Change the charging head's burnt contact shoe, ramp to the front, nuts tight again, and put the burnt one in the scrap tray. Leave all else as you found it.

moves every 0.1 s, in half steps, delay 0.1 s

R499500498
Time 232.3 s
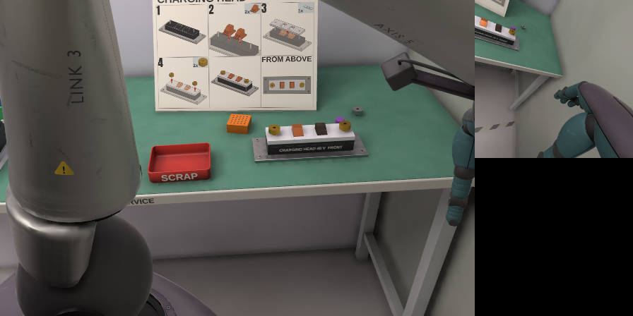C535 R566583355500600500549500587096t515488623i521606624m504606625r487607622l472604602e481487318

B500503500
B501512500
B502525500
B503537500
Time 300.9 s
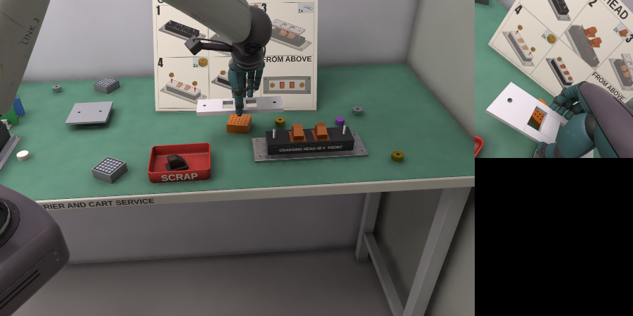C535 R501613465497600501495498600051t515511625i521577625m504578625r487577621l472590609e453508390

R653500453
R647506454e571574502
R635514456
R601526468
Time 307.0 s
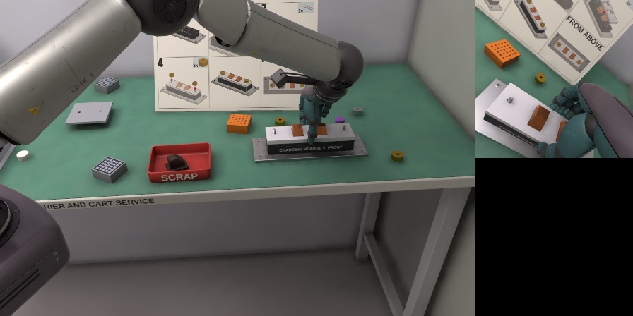C535 R536626456496600502496498600052t515511624i521578625m504578625r487578622l472590609e475533390

Rt500498500i500502500m500502500r500502500l500502499
R497494499500500500500t500496500i500504500m500504500r500504500l500504498
R499472498502504499500t500496500i500504500m500505500r500505500l500503499
R509446497502512499500t500497500i500505500m500505500r500505500l500501500
R542428487501538502500t500501500l500498501
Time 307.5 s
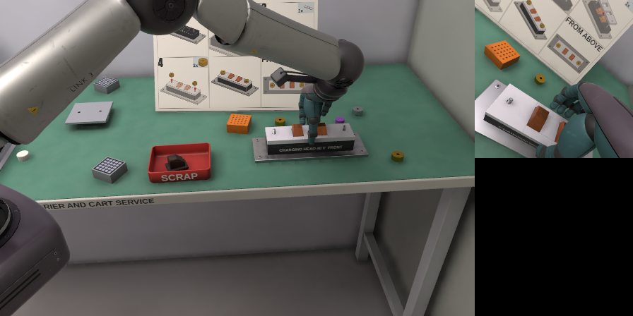C535 R536624456496600502496498600060t515507624i521582626m504583625r488583622l473591608e475533390

R580426475501570504500l499498501
R615442465503600508500
R636464458503618508500
R645484454505626507500
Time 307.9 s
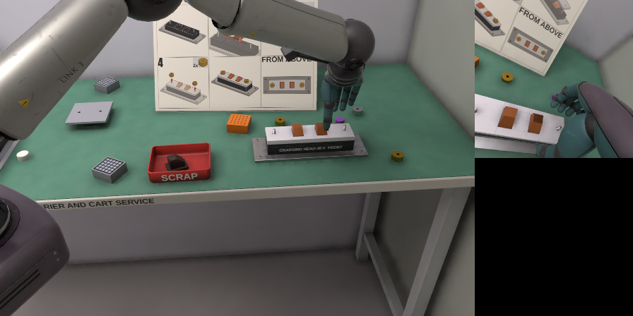C535 R548614452494600504532498595062t515508624i521585626m504585625r487585622l472590609e472528389

R650498455506628504500
R646518456507626502500
R633540461506616500500
R599560473504588499500
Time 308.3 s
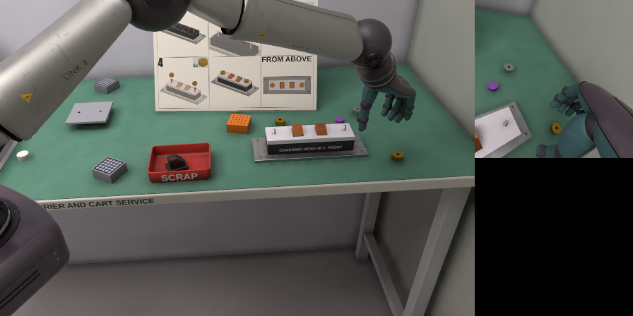C535 R571615445495599510585499553062t515508624i521585625m504585625r487585622l472590609e472534396

R561566487503556497500
R528552496
hold
R502512499499504498500
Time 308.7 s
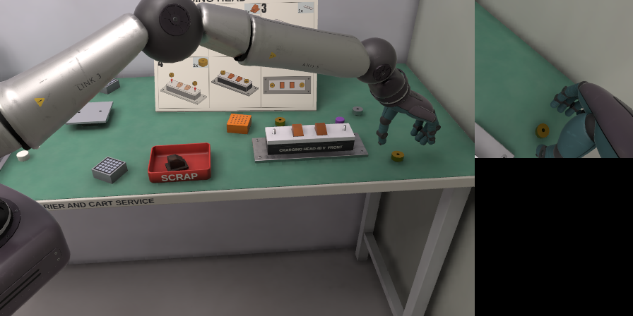C535 R582624443499599513597498524062t515508624i521585625m504585625r487585622l472590609e474548403

hold
R497500499
hold
R497502499t500506500i500495500m500495500r500495500l501496500
R499514496
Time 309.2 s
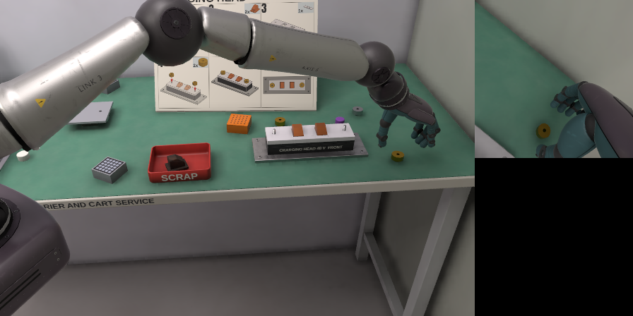C535 R582625443500599513597497523062t515508624i521585625m504585625r487585622l472590609e474549404

R499530496i500495500m500495500r500495500l500496500
R499542496t500504500i500495500m500495500r500495500l500496500e505530507
R497546499t500504500i500495500m500495500r500495500l500496500
R497538499t500504500i500495500m500495500r500495500l500496500
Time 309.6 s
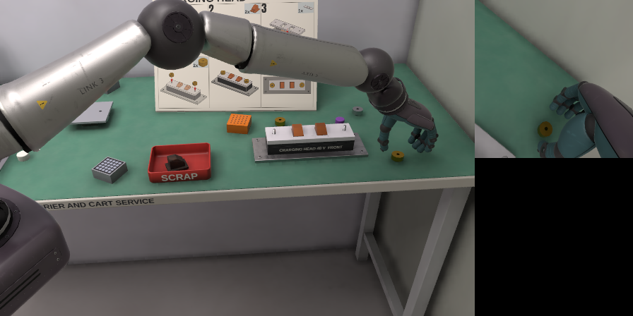C535 R582629443500599513597498523049t515514624i521579626m504579625r488579622l472584609e475551404

R497526499t500504500i500495500m500495500r500495500l500496500
R497514499t500504500i500495500m500495500r500495500l500496500
Rt500504500i500494500m500495500r500494500l500496500
Rt500504500i500494500m500495500r500494500l500496500
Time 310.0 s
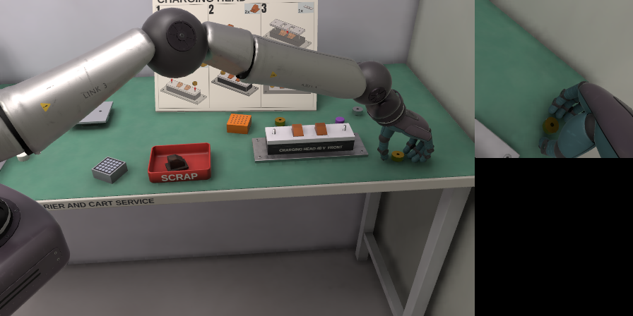C535 R582634443500599513597497523038t515519624i521572626m504572625r488572622l472578609e475555405

Rt500504500i500494500m500495500r500494500l500496500
Rt500504500i500494500m500495500r500494500l500496500
Rt500504500i500494500m500495500r500494500l500496500
Rt500504500i500494500m500495500r500494500l500495500
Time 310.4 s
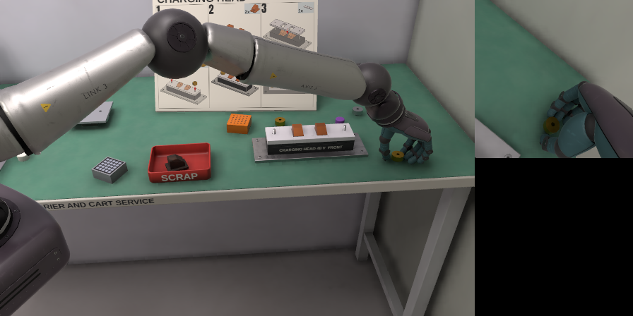C535 R582634443500599513597497523028t515523624i521565626m504567625r488566622l472574609e475555405

Rt500505500i500494500m500495500r500494500l500495500
Rt499505500i500494500m500495500r500494500l500495500
Rt500503499i500497499m500499499l500489500
Rt500508498i499495498m500498499l500490500
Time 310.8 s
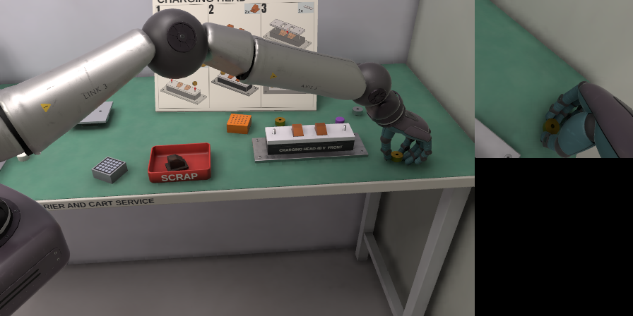C535 R582634443500599513597497523019t515527625i521559626m504561626r488557622l472567609e475555405

Rt501513496i499494497m500497498
Rt501514496i499493497
Rt501514496i500491497m500495498r500498500l501497500
R499496498t501513497
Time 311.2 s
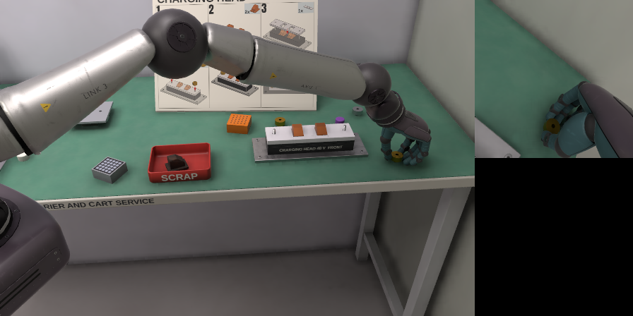C535 R582635443500599513597497523017t515529624i521559626m504562626r488555622l472557609e475555405

R499492498
R497480499
R497466499
R494444500
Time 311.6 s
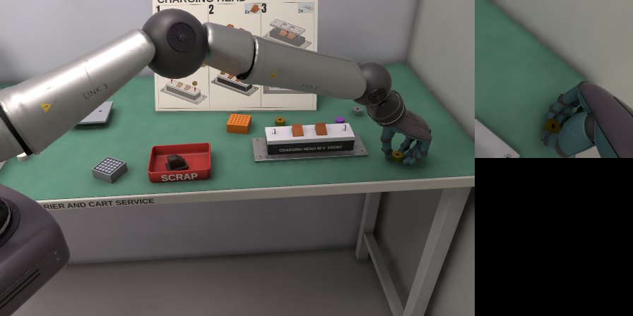C535 R582634443500599513597497523017t515528624i522559626m504561625r488553622l473555610e475555405

R489424504500502500500
R469406513500508500500
R444400527500516500500
R414416544500524500500
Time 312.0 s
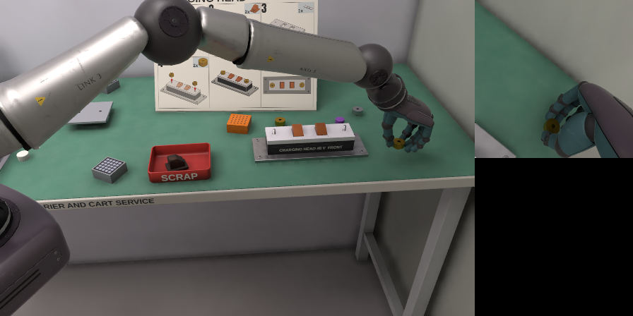C535 R581624443500599513598497522017t515528624i522559626m504561625r488553622l473555609e473548406

R392444554500530500500
R381476560498532501500
R386500556498530501500
R413518542500524500500
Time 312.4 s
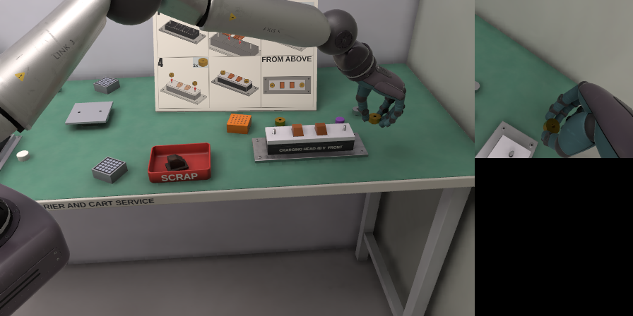C535 R567614451501599513600498508017t515528624i522559626m504561625r488553622l473555609e457537416

R446530526500516500500
R472526512
hold
hold
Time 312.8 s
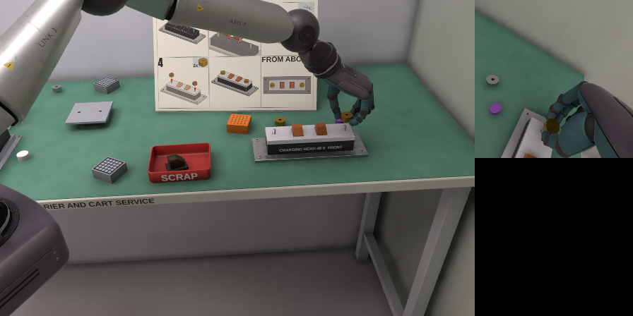C535 R556617457503599513600498497016t515528624i522559626m504561625r488553622l473555609e447537424

hold
hold
hold
R502502499
R502504499
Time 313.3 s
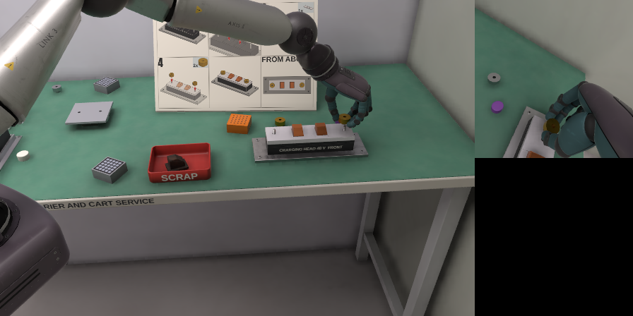C535 R555618457503599512600498497016t515528624i522559626m504561625r488553622l473555609e446538425

R502508499
R502510499
R500510500
R499510498
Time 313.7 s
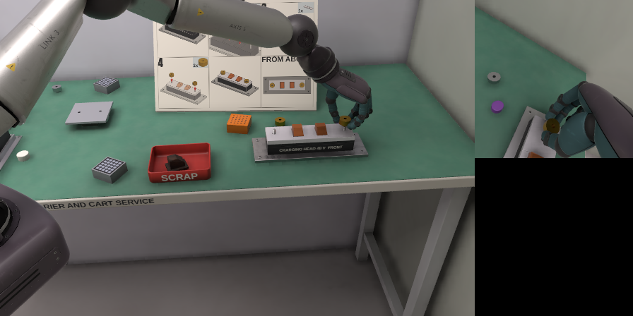C535 R556620457503599512600498497016t515528624i522559626m504561625r488553622l473555609e447539425

R497510499
R497512499
hold
hold
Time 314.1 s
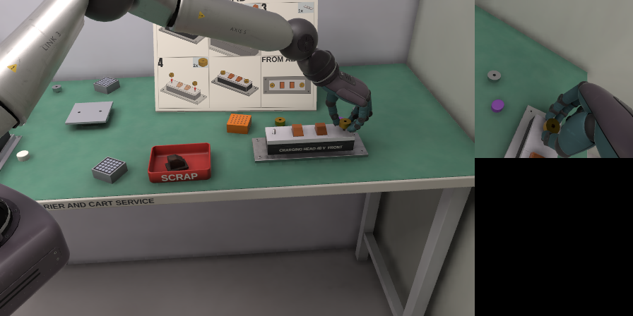C535 R556622457503599512600498497016t515529624i522559626m504562626r488553622l473555609e447539425

R497502499
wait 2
Rt501506499i499495499m500497499
R497500499500498500500t500499500i500500501m500499500
Rt500498500i500502500m500502500r500502500l500502500
R501500502500500500500t500496500i500504499m500504500r500505500l500505500
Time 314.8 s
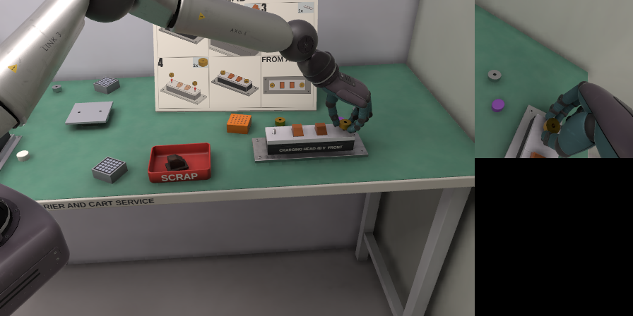C535 R556622457503599512600497498019t515528624i522560627m504562626r488553622l473555609e447540425

R510498528t500494500i500510499m500507500r500513500l500511500
R516496556t500497500i500509499m500506499r500511499l500511500e511556517
R493496568t499500500i500505500m500503500r500511500l500509500
R461498550t500502500l500507500
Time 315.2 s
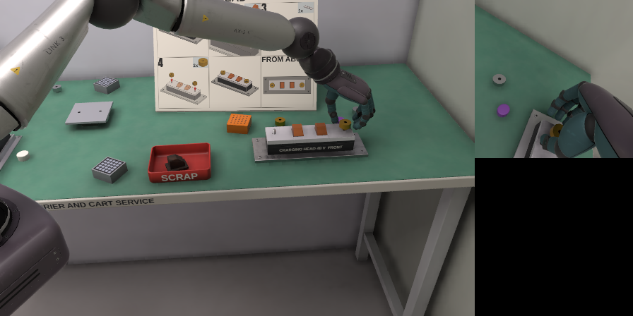C535 R558622462503599512600498497031t515523624i522569625m504569625r488565621l473566610e448543426

R452496468m500499500
R468496386
R508498368
R538502404r499492498
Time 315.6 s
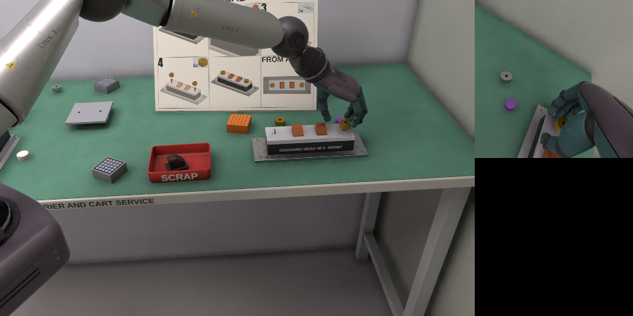C535 R553621459504599513600497498033t515525624i522570626m505576627r488574623l473571610e444540428

R543502506i498495499
R531500597r500499500
R489502623i500499500
R453500593
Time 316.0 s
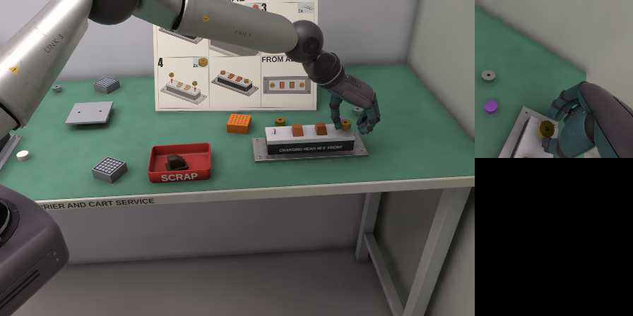C535 R558622458502599512600498497034t511520625i521569625m504569625r487569622l473572610e449540425

R450500484
R467496391
R508498368
R538502404
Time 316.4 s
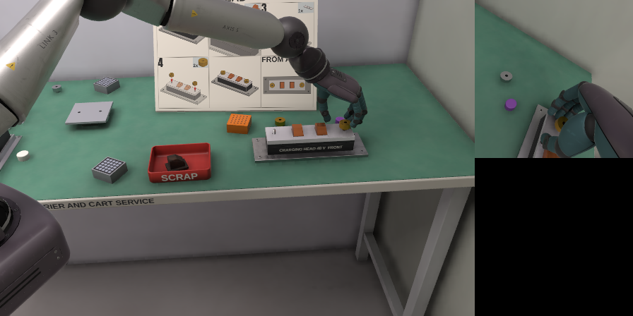C535 R553622459504599513600497498033t515525624i521569626m505576627r488573623l473572610e444540427

R543502506
R529500600
R489502623e484578544
R453500593
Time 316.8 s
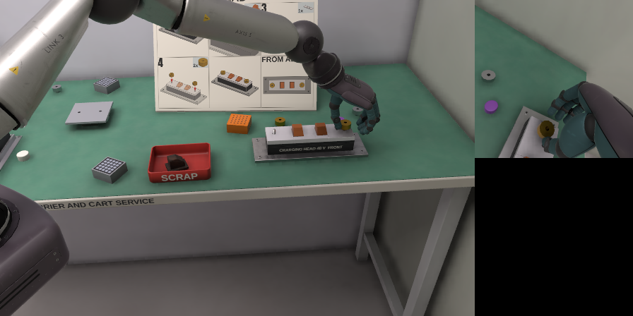C535 R558622458502599512600498497034t511519625i521569626m504569625r487569622l473572610e449540424

R450498484
R467496391
R508496368
R540502403
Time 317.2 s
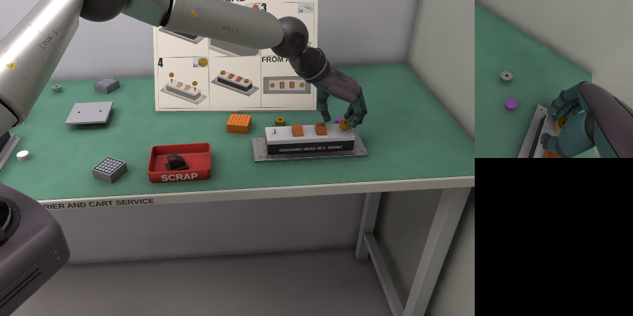C535 R553622459504599513600497498033t515525624i521569626m505576627r488573623l473572610e444540428

R543502506
R531500597
R489502623
R453500593
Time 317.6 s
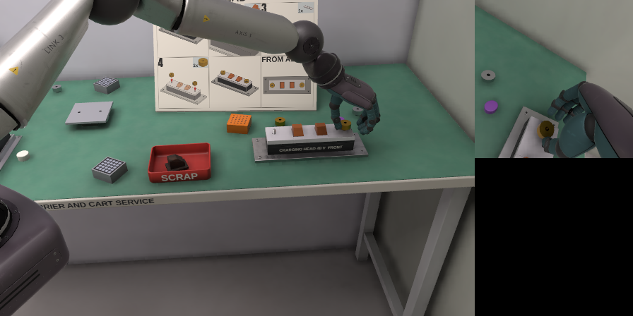C535 R558622458502599512600498497035t511519625i521569626m504569625r487569622l473572610e449541424

R448500485
R467496391
R508496368
R538502404
